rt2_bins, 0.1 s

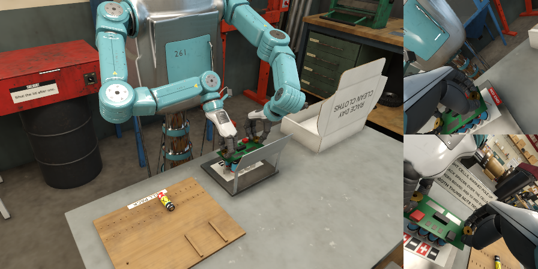R 428 -85 976, 1 1 -100, 98 -19 0, 17, tips 15 30 124, 24 62 125, 6 62 125. L 436 50 975, 0 -1 -100, 100 3 0, 17, tips 15 -31 124, 24 -63 125, 6 -63 125. Base. Camera 994 -622 1557, -66 51 -55, 61 79 0

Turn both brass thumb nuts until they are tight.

0 128 128 128 128 128 127 248 128 128 128 128 128 128 128 128 128 128 128 128 128 128 127 248 128 128 128 128 128 128 128 128 128 128 128 128
